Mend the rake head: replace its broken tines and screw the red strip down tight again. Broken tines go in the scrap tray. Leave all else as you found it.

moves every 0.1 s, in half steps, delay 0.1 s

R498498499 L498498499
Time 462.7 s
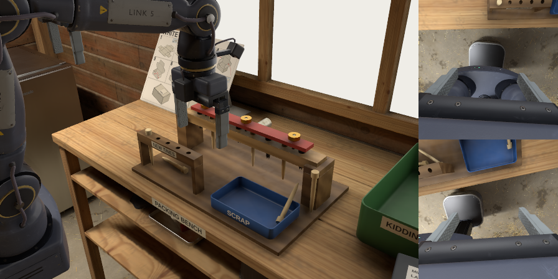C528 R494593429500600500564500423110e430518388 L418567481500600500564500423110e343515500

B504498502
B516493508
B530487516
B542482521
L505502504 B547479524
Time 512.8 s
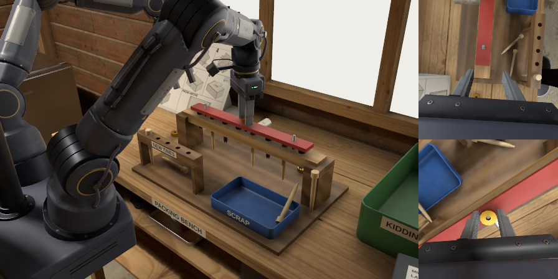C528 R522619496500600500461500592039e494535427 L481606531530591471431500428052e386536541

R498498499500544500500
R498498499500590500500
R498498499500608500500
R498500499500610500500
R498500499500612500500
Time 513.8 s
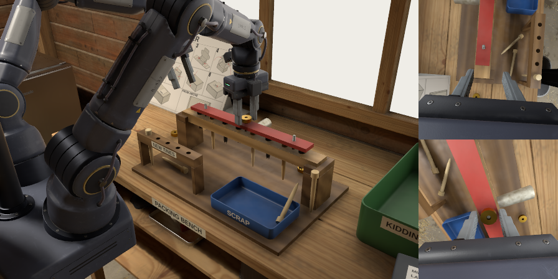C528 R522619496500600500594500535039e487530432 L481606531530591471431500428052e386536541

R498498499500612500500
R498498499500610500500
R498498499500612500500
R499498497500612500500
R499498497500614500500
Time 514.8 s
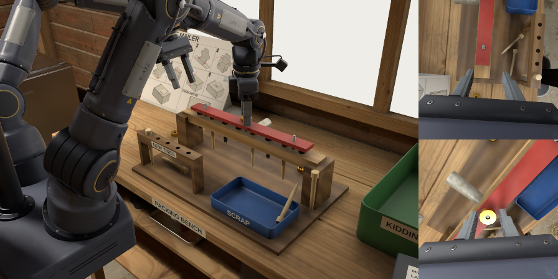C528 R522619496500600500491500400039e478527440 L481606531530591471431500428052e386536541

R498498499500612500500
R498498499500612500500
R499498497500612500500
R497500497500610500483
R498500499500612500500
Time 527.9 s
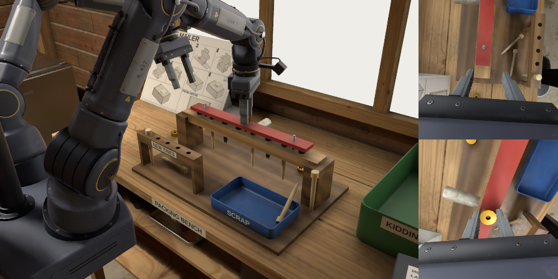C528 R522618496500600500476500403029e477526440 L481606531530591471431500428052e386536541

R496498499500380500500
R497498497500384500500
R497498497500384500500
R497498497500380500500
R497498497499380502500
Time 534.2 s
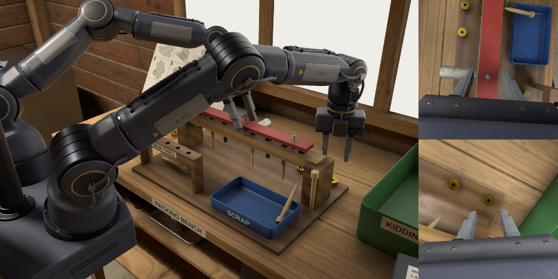C528 R577633472500600500597500475042e510558435 L522622496530591471431500428052e428555524

R474420422500562500500 L496502499
R469434405500572500500
R467444400500570500500
R467448400499566502500
R469448401499566502500 L497498501
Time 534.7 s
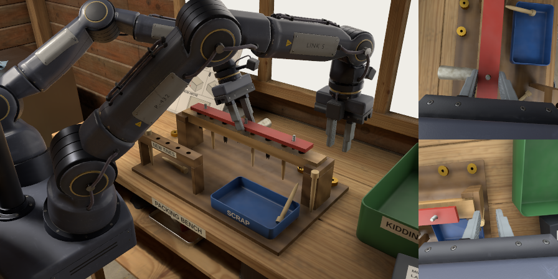C528 R570614449501600500568500427028e499539421 L522623495530591471430500428035e428555524

R469450401500564500500
R471456412500558500500
R479468437499542502500
R485478460499526502500
R491488484500512500500
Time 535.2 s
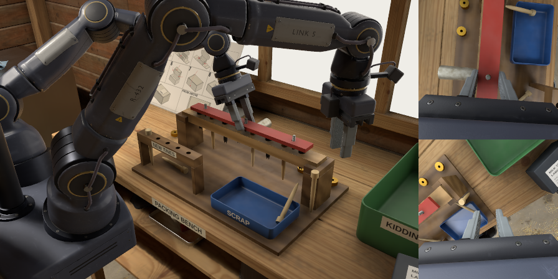C528 R563603426500600500523500403028e488529411 L522623496530591471430500428035e428556524

hold
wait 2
R498498499
R497500501 L496496499
R493502512500504500500 L496482499
R488506532500510500500 L497464501
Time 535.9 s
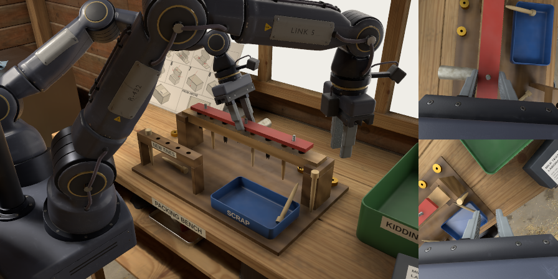C528 R563603425500600500520500402028e487529410 L522623496530591471431500428035e428555524

R482514560500520500500 L495442502
R478522583500528500500 L487430506500498500500
R472526603500532500500 L461444518499488502500
R473526607500532500500 L434468533500478506500
R472526603500532500500 L412484548503470510500
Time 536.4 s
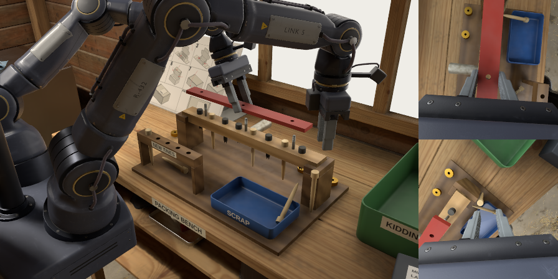C528 R558608444500600500499500400028e487529417 L519610497531591472433500425035e423548524

R476524593501530498500 L399490554503466510500
R481518568501522498500 L392492556504464508500
R487510540502514501500 L390490555504464508500
R494502517502508501500 L390490555502464507500
R496498505 L392492556502462505500
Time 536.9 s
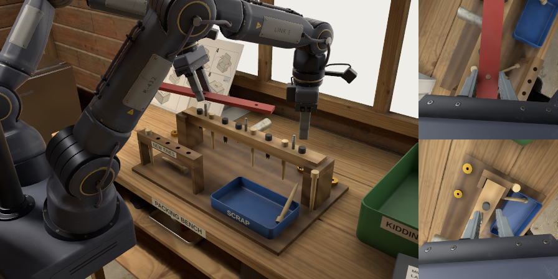C528 R553614465500600500476500403028e489531427 L492607512531594485461498408035e398531528

L391490558502462505500
L394490557502464505500
L393492558503464503500
L390492560504462501500
L391490558504462501500
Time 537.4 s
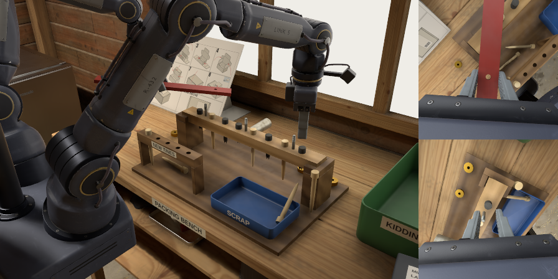C528 R553614466500600500475500403028e489531427 L463605528531595498496499400035e371521522

L394490557504464501500
L394490557503464499500
L394490557503464497500
L391490558504462495500
L392490556504462495500
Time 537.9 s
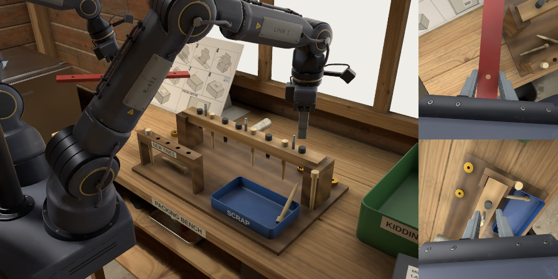C528 R553614466500600500475500403028e489531427 L433603544531594512532502405035e348518510

L394490557504464495500
L393490558504464495500
L399490554503466492500
L408490547503468492500
L429492536502476494500
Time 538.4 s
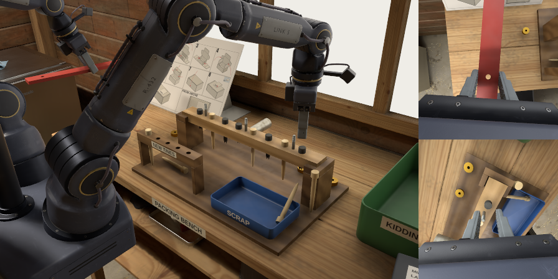C528 R553614466500600500475500403028e489531427 L404600560530592525562501422035e334519494

L457496523503486497500
L481498512503494499500
L493498502
hold
hold
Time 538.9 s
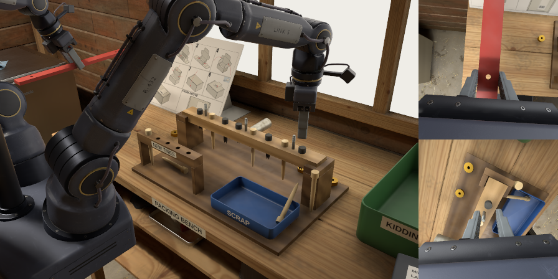C528 R553614466500600500475500403028e489531427 L394600566530591530572500430035e332519489

hold
hold
R499500497
R501500498 L501498498
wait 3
R499510497
R499524497
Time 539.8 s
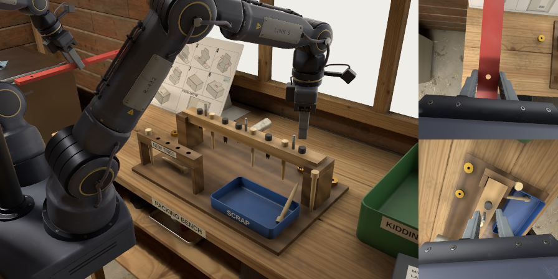C528 R553614466500600500475500403028e489531427 L394600565529591530572500430035e332519489

R501538498500498500500
R501544498
R499536497
R499526497
R499514497
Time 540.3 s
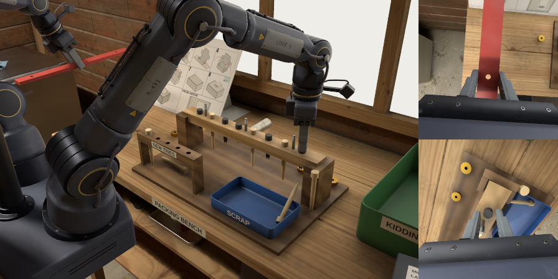C528 R554624466500600500476500403028e492534429 L394600565530591530572500430035e332519489

hold
hold
R498496499500500500480
hold
hold
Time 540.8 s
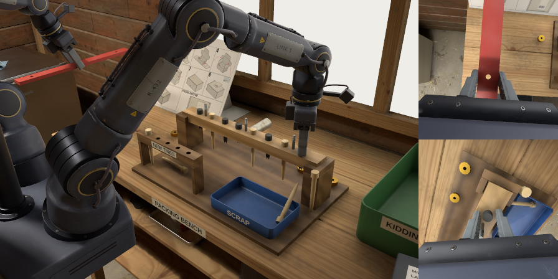C528 R554626465500600500476500403028e492534429 L394600565530591530572500430035e332519489

hold
hold
hold
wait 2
R498484499
R498466499
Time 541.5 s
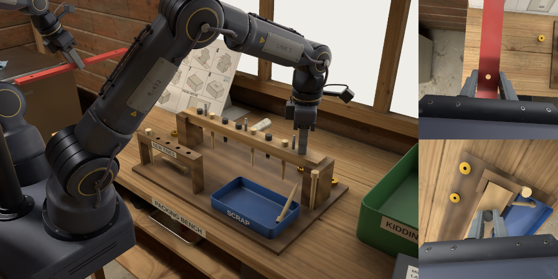C528 R554625466500600500476500403016e492534429 L394600565530591530572500430035e332519489

R498436499
R498412499
R497408497
R493426495499500502500
R480462490502500511500
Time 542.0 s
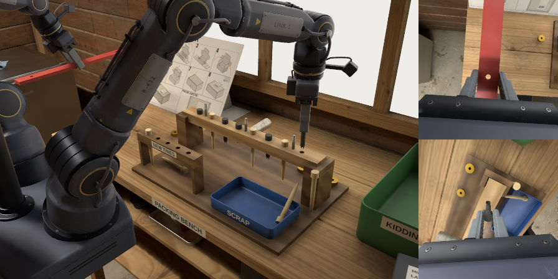C528 R554608465500600500476500403016e488530427 L394600565530591530572500430035e332519489

R461500484506500524500
R443534470509500538500
R425556461512500549500
R413566457514500554500
R408568455514500559500
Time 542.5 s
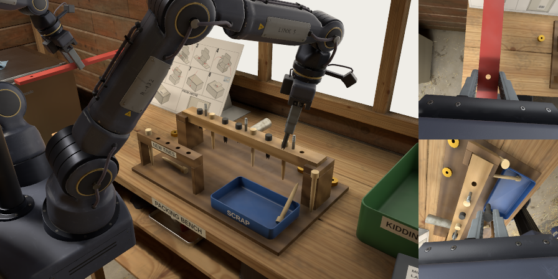C528 R542610460474596506476500403016e490531422 L394600565530591530572500430035e332519489

R412568457516500561500
R420572462514500559500
R446582473508500535500
R473588486502500511500
R489568494
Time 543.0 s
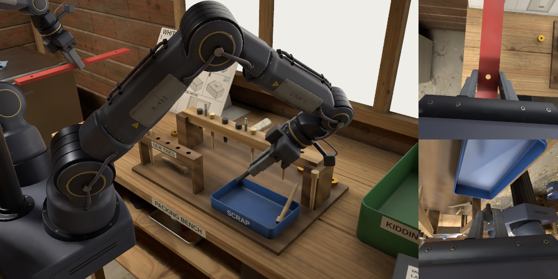C528 R521630450432571517476500403016e501542419 L394600565529591530572500430035e332519489

R497542497501500498512
R499520497
hold
hold
hold
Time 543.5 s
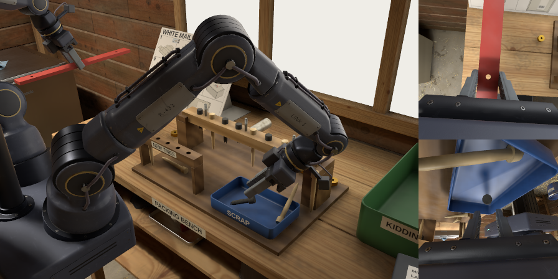C528 R519641449431570517476500403028e505547420 L394600565529591530572500430035e332519489

hold
hold
hold
hold
R498486499
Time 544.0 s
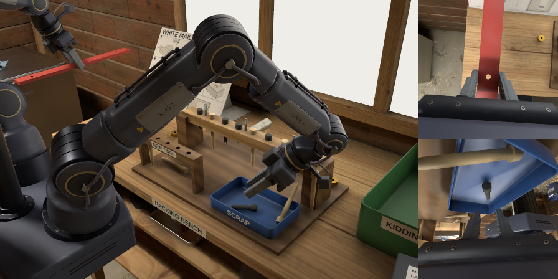C528 R519641449431571517476500403028e505547420 L394600565529591530572500430035e332519489

R500470500
R507460498501496498500
R516460497505492491500
R529468498517474477500
R544476495527456461500
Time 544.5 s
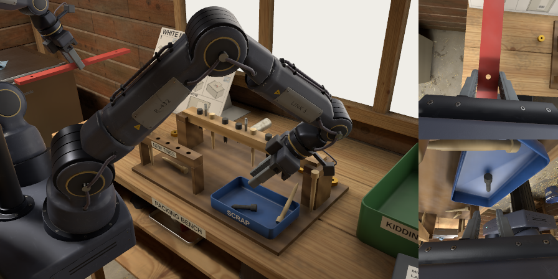C528 R522633449434574516481505402028e502543419 L394600565529591530572500430035e332519489

R562478495531440452500
R573474493529430445500
R577472494525424445500
R579470493518420447500
R579470493510418450500
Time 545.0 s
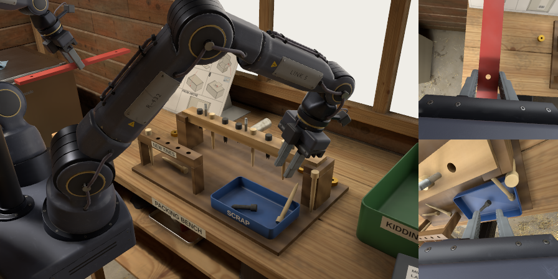C528 R541627447468594507549523416028e496537415 L394600565530591530572500430035e332519489

R575472494505420453500
R558476494501438464500
R538482495496458475500
R518490496497478486500
hold
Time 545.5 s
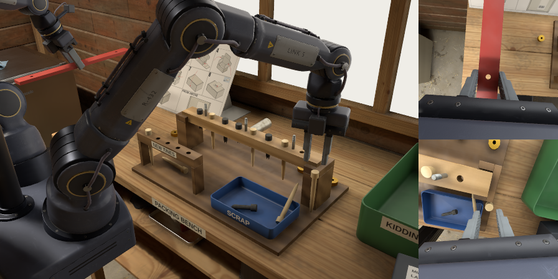C528 R557621446499600499591500459028e493533414 L394600565529591530572500430035e332519489

hold
R498500499
R498502499
R498510499
R496520499502500501500
R496530499
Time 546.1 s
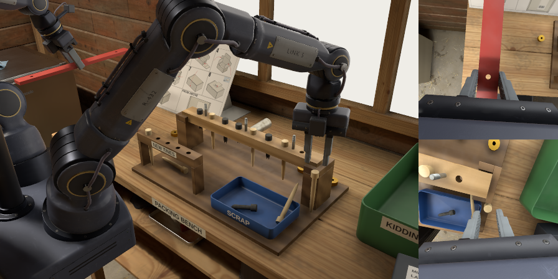C528 R557622446500600499591499460028e493533414 L394600565530591530572500430035e332519489

R497536501503502499500
R498532499
R498524499
R498512499
hold
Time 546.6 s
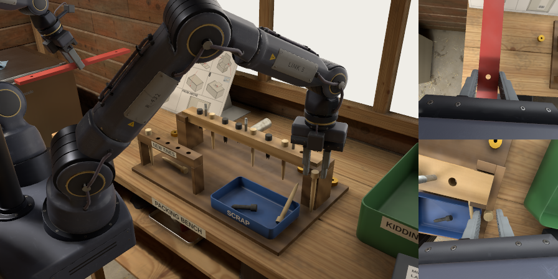C528 R557631446500600500591500459028e495535415 L394600565529591530572500430035e332519489

hold
R498496499500500500480
hold
R498498499
hold
hold
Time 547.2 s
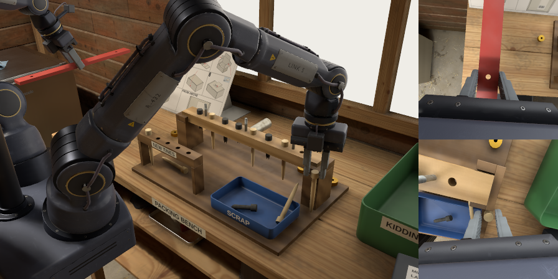C528 R557631446500600500591500459018e495536415 L394600565530591530572500430035e332519489

hold
hold
hold
R496484500
R496466500
R497438501
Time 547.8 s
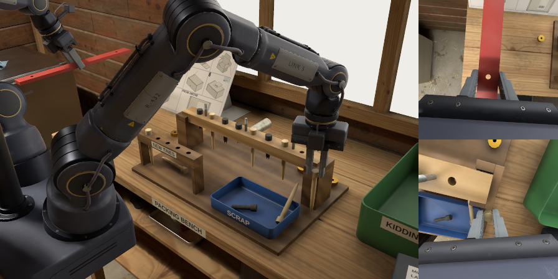C528 R557629446500600500591500459016e495535414 L394600565529591530572500430035e332519489

R498414499
R497398501
R497390509500494500500
R493406530500474500500
R490430550500450500500
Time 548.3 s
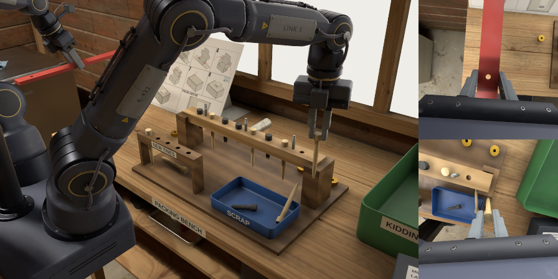C528 R557604448501600500593500463016e489530413 L394600565530591530572500430035e332519489

R486460565499428502500
R486482572500418500500
R487496557500436500500
R491500537500460500500
R494500517501480498500
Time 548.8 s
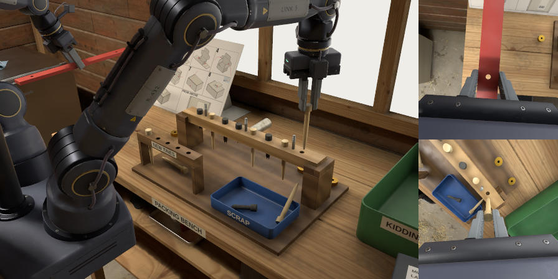C528 R554596464499600500598501522016e491532418 L394600566529591530572500430035e332519489

R497500503
hold
hold
R499512497e508506495
R499526497502500501500
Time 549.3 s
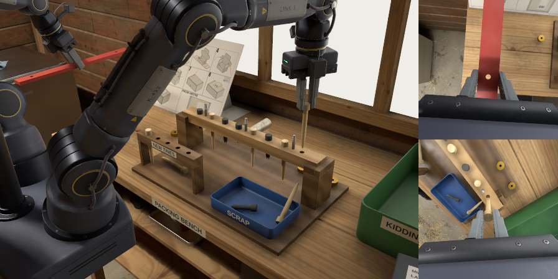C528 R554597466500600500596500527016e491532419 L394600565530591530572500430035e332519489

R499540497
R498548499
R496562499
R496572499
R498572499
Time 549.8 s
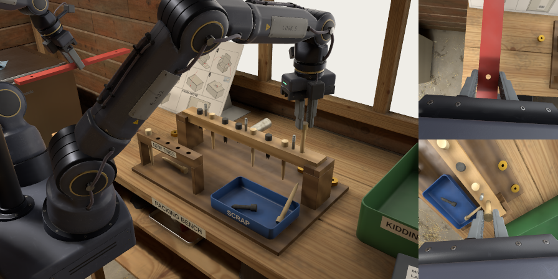C528 R554611466500600501596500527016e494534418 L394600565530591530572500430035e332519489

R498564499
R499550497
R499530497500500500510
R498514499500500500509
hold
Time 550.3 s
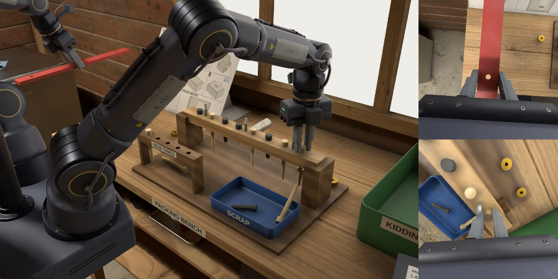C528 R554625466499600501596500527016e497538419 L394600565530591530572500430035e332519489

hold
hold
hold
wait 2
R498486499500500500503
R498470499
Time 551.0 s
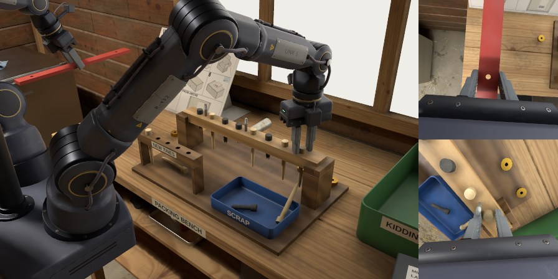C528 R554625466500600501596500527025e497538419 L394600565530591530572500430035e332519489

R492452504
R485444512
R465452530
R445468550
R435476559498500499500
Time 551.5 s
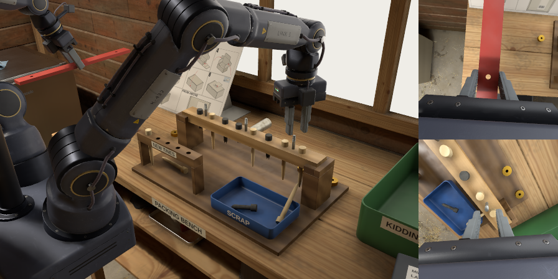C528 R547613473500600501596500527028e492533420 L394600565529591530572500430035e332519489

R438486558
R452512544
R469538527
R483552511
R495556502
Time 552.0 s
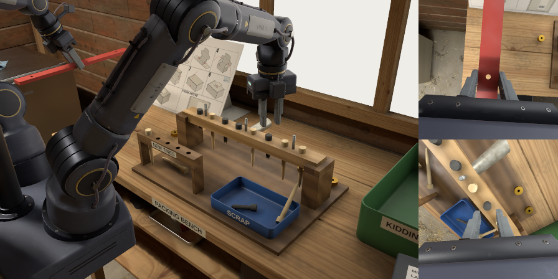C528 R536617483500600500596500527028e490532424 L394600566530591530572500430035e332519489

R499544497
R499530497
R499512497
hold
hold
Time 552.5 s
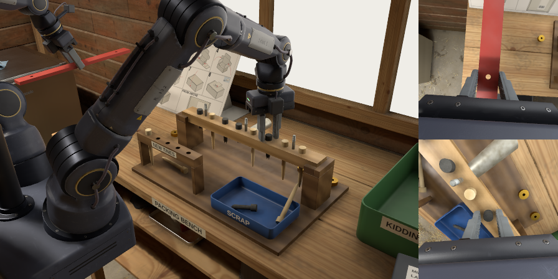C528 R536626483500600500596500527028e493534426 L394600565530591530572500430035e332519489

R500498500500500500480
hold
hold
hold
hold
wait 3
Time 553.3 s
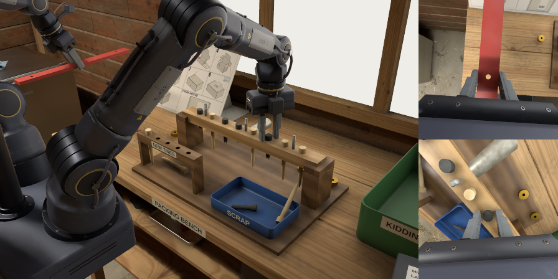C528 R536626483500600500596500527020e493534426 L394600565530591530572500430035e332519489

hold
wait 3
R498482499
R498460499
R499428497
R499402497
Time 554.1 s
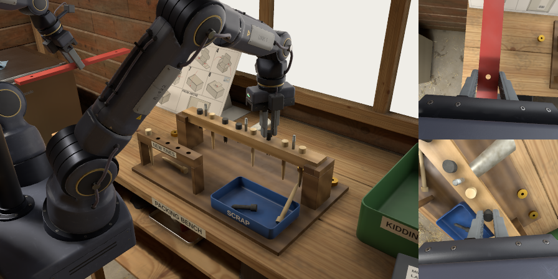C528 R536622483500600500596500527016e492533425 L394600565529591530572500430035e332519489

R496408494
R493432489502504501500
R492470482506528507500
R486502475510558514500
R480526461511582523500
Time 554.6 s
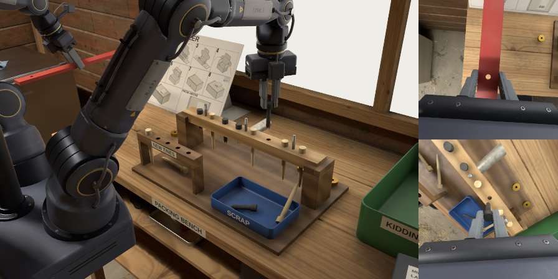C528 R535603481498600502598501519016e486528421 L394600566530591530572500430035e332519489

R474538450512598532500
R471542446508604537500
R471542446502602539500
R473542447499598544500
R473542447495598549500
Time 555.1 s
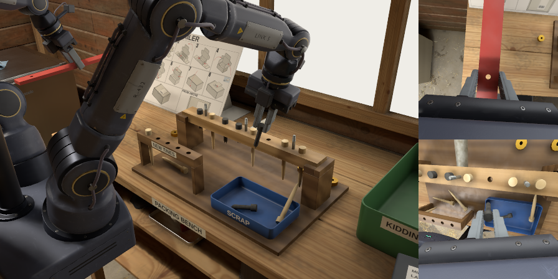C528 R528612469479596520572529437016e483526412 L394600565530591530572500430035e332519489

R473540447489594552500
R471540445485592556500
R473540445482588560500
R475538448480584561500
R477532457478574560500
